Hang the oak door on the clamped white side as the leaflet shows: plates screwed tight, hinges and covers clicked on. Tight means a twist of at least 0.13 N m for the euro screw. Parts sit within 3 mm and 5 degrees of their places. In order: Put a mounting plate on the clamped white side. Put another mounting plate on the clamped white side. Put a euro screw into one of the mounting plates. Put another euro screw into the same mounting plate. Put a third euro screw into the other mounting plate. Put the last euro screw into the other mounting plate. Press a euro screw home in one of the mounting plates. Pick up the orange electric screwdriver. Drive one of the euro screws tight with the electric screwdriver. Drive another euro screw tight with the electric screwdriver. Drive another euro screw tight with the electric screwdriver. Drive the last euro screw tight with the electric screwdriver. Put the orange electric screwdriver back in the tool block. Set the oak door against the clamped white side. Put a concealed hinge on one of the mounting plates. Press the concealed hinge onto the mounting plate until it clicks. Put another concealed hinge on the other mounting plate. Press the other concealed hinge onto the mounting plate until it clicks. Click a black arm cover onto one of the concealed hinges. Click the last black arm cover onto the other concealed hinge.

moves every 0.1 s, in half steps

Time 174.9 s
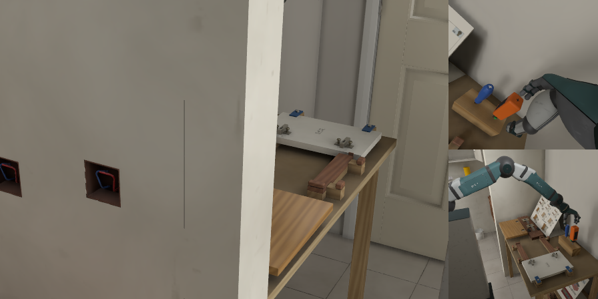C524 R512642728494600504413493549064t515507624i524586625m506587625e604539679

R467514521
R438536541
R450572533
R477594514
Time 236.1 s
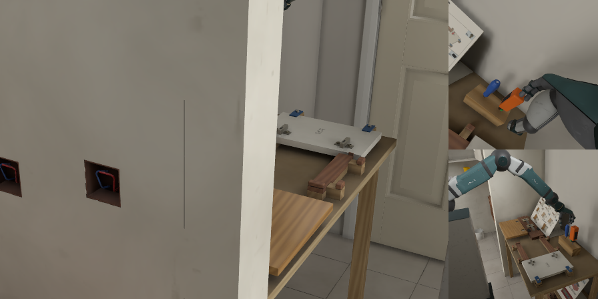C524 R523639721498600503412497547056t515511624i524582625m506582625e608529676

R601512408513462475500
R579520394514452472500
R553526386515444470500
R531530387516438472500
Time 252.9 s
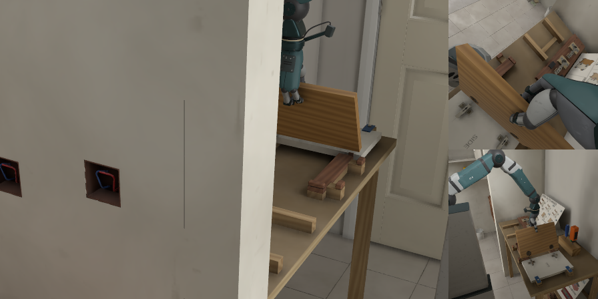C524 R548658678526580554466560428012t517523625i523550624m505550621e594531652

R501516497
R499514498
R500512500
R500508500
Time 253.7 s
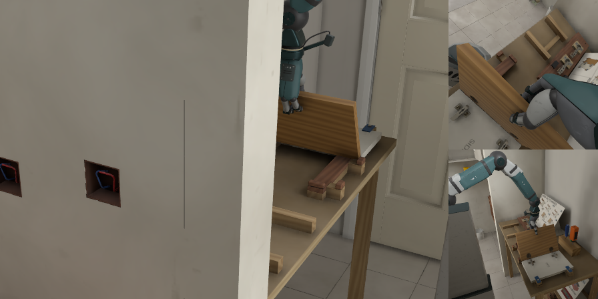C524 R548663678525580555466560428012t517523625i523550624m505550621e592535653

hold
hold
Rt498485500i498499499m499501502
Rt497484501
Rt496480500m499501502
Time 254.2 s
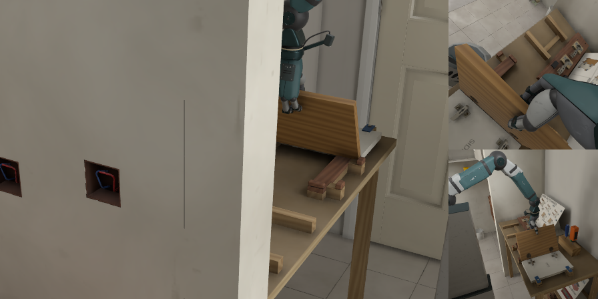C524 R548663678525580555466560428024t515511626i521551623m504550622e592535653

R503502501500500500500t497479498m499501502
Rt497480497
Rt498483497m500499500
R500500500t498486496m501499498
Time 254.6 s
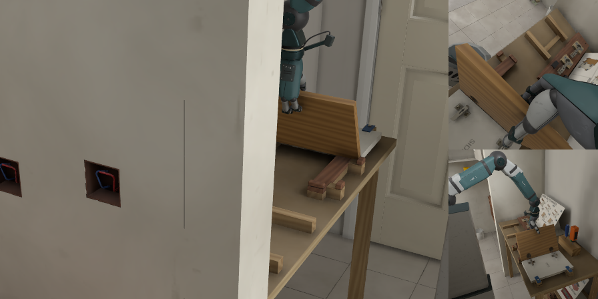C524 R548663678525580555466560428046t511490623i521551623m503551624e592535653

Rt498485494
Rt499487494i499499499m501499498
Rt499492496m501499498
Rt500496497
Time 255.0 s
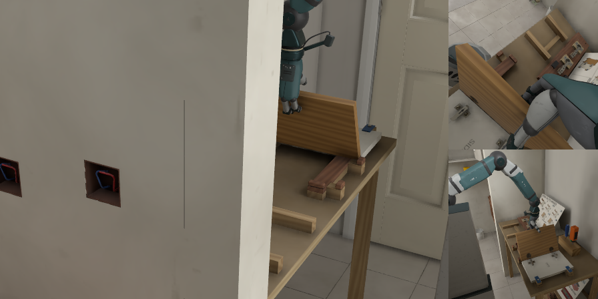C524 R548663678525580555466560428061t510475617i520551623m505550621e592535653

Rt500499499m500499499
R499502498t500501500m500499500
R494512487500506500500t500502501i499499499m499499501
R488522475500510500500t500503502m499498502
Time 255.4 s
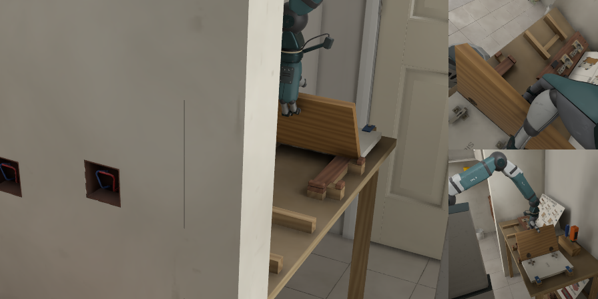C524 R547665677526580554465560428060t510475617i520550622m505550621e591536652

R483528468500508500500t500503502
R480532464t500501501
R479540463t500499500m500499499
R479546463t500497499m501499498
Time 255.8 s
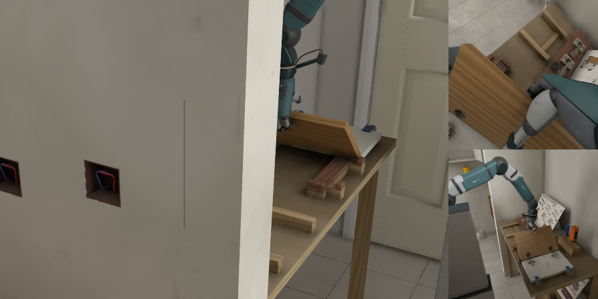C524 R543672670528580553463560429057t510478619i519551622m504550624e587542648

R481550466t500495497m501501498
R481552468m502501498
R486554475t499494497i499498499m501500498
R490554482t499500500i499498499m501497497
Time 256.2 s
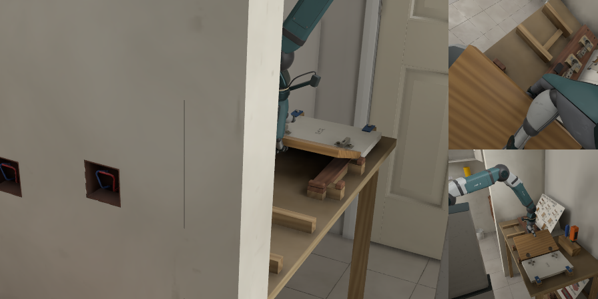C524 R539685663528580553463560429063t510475617i518552623m505553622e583553645

R494550489t500502501m499494496
R498548494t500499500i500499499m499493497
R499544498t500499499m499497500
R499538498t500498499i500499499m500500502
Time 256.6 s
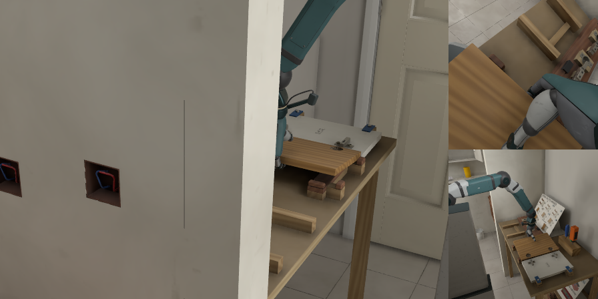C524 R539695662528580553463560429058t510478618i518553622m504548620e582563644

R496530495m500502503
R496524493t500500501
R497520490t500500501i500499499m500501500
R494516489t500498499
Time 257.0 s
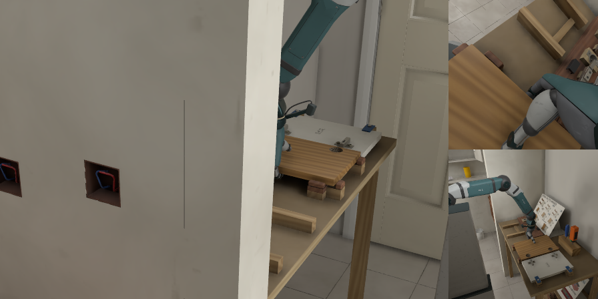C524 R538700660528580553463560429055t510482620i518553621m504550622e581569643

R494514489
R494508489t499493496
R494504487t499496497
R493502485t499497498
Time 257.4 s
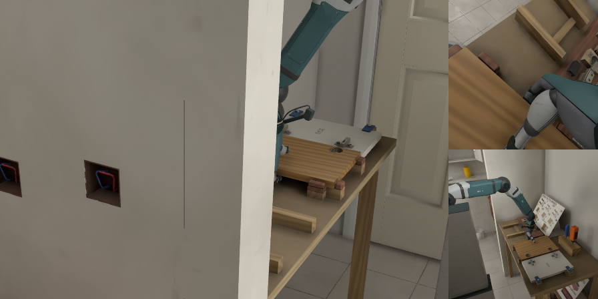C524 R537702658528580553463560429062t510474616i518552621m504550622e581571642

R492500482
R489498480
R488498475
R487498473500498500500t500499500
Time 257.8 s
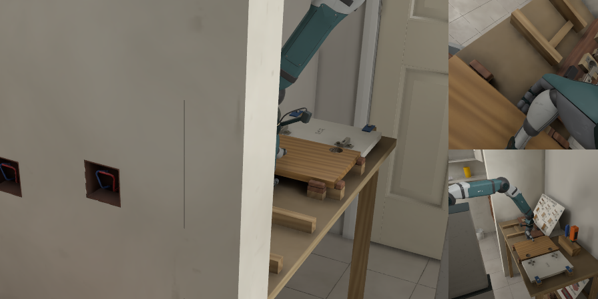C524 R534702653528580553463560429063t509473615i518552621m504550622e580572639

R489492478500488500500
R493486485500482500500t500498499
R495478491500496500500
R496472493500514500500
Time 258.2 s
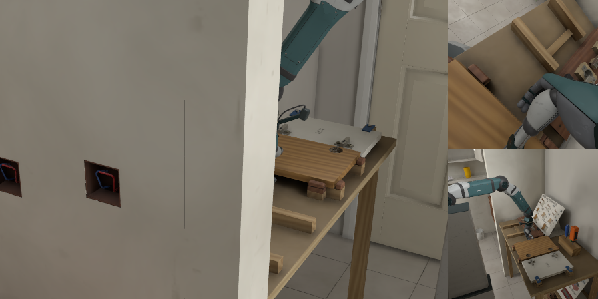C524 R533699650524580555468560427062t509474616i518552621m504550622e580570636

R496458495500516500500
R497448497
R499444496
R499446496
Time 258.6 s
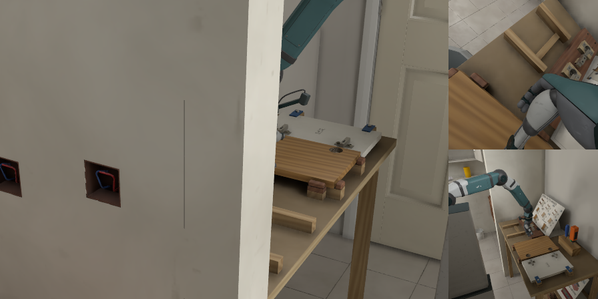C524 R532689649528580553462560429064t509472615i518552621m504550622e580561636

R499466498
R500488500
hold
hold
Ri499502501m500499499
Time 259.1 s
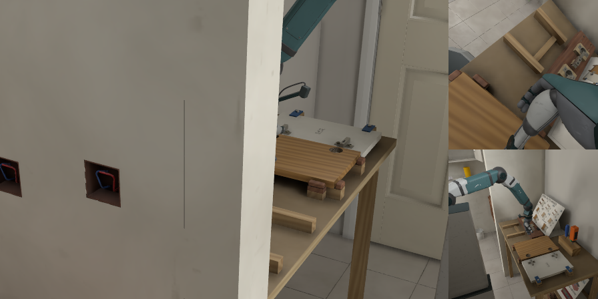C524 R532685649528580553463560429064t509472615i518552621m504550622e581557636

Rt501503502i498514505m500496495
Rt503508505i497531507m501489476
Rt505512506i497544503m502492462
Rt505511505i499538498m501499462
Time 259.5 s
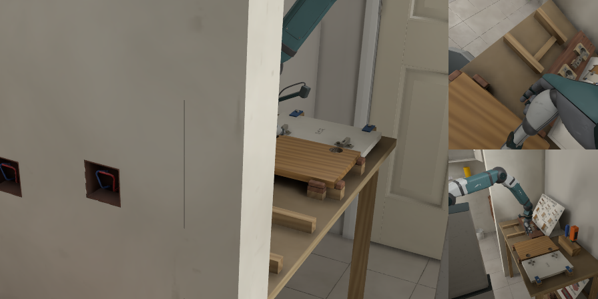C524 R532685649528580553463560429065t511478619i515573627m505541606e581557636

Ri501523496m501503479
Ri501511497
Rm500501496
Rm500501497
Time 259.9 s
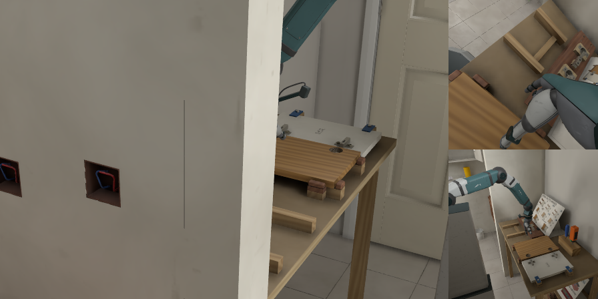C524 R532685649528580553463560429072t515487623i515605624m506543576e581557636

hold
Rt500504501i500495501
R488498495501518508500t500512502i500482502
R474496490501538516500t500515501
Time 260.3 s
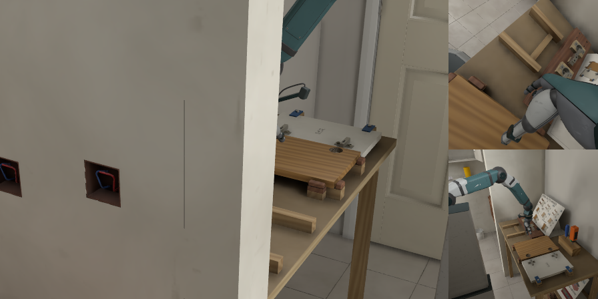C524 R530685648530581551454559433059t515495624i515594625m506544574e581557636

R467494488499550521500t500514500i500486500
R464494486497552524500t500511500i500488500
R466494486495552525500t500513500i500488500
R467494488493552523500t500514500i500488500
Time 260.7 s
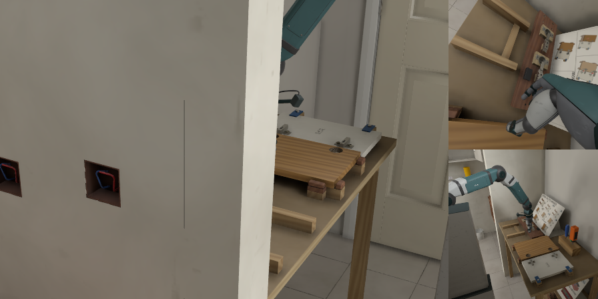C524 R524684645533586539427549452038t515508624i515580625m506544574e581555635

R468496487491552524500t500512500i500488500
R467496490489550525500t500510500i500495500
R469494489487550525500t500509500i500495500
R469494489485550524500t500502499i500494499
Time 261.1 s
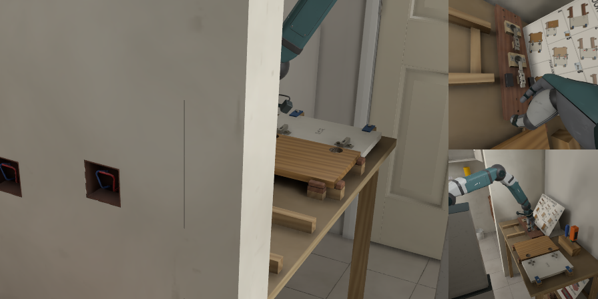C524 R516683641527595516405529485018t515523625i515570625m506544574e581554635

R468494487483548525500t500501500i500498500
R471496488481546525500t500505499i500495499
R471496488479546526500t501515497i502487497m500500497
R471496488477546526500t500501500i500499500m499500500
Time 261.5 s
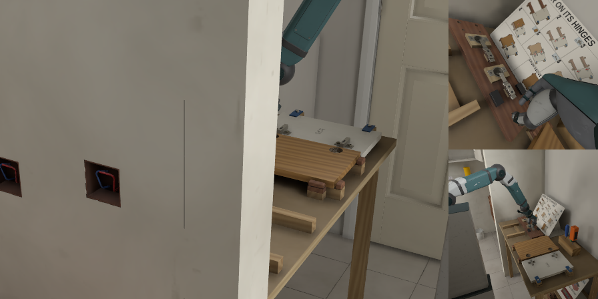C524 R509682638511599495402512516005t516532623i516560624m506544573e581554634

R473498488475546527500t500497501i500505501m500500501
R473498488473544526500i499509502
R478498490478534522500
R484500495482524516500
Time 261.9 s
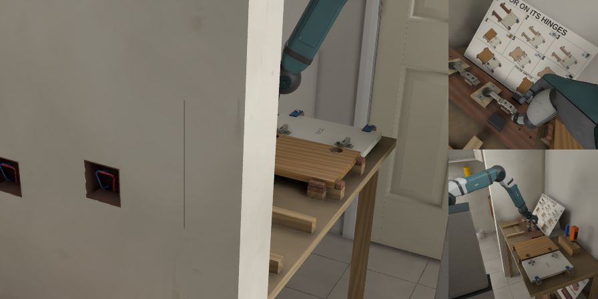C524 R503681635491597477409501542015t515526624i516568625m506544574e581555634

R491500497489516510500
R495500497494508506500
R497500499
hold
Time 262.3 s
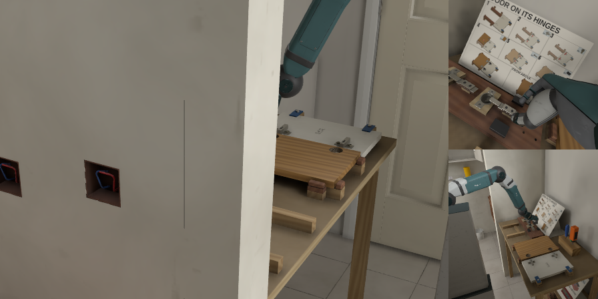C524 R502682635486595473412500547015t515526624i516568626m506544574e581556634

hold
R483524487496502501500
R467546475493504504500
R470550474493504504500
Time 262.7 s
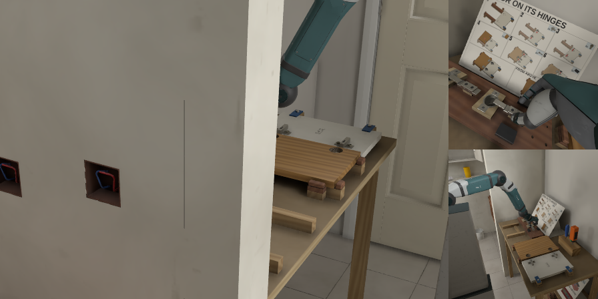C524 R497688631484594470412500548015t515526624i516568626m506544574e580563632

R482538483
R492526490498500501500
R496520493
R498516494
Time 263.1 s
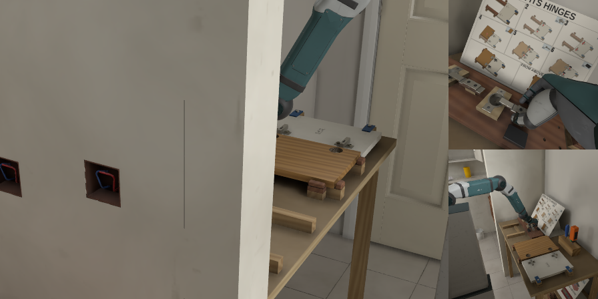C524 R495693629483594469413501548015t515526624i516568626m506544574e579571631

R499510496
R499504498
R500502500
hold
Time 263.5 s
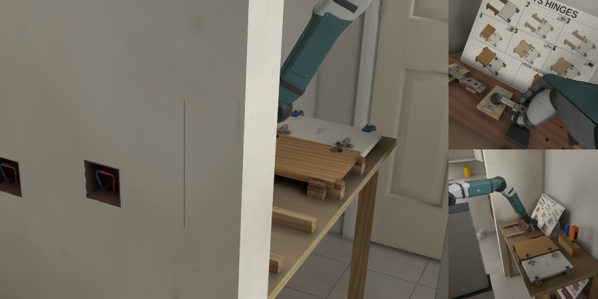C524 R495694628483594469413500548015t515526624i516568626m506544574e579572631

hold
Rt500506500i500495500
hold
Rt500506500i500495500
Rt500505500i500494500
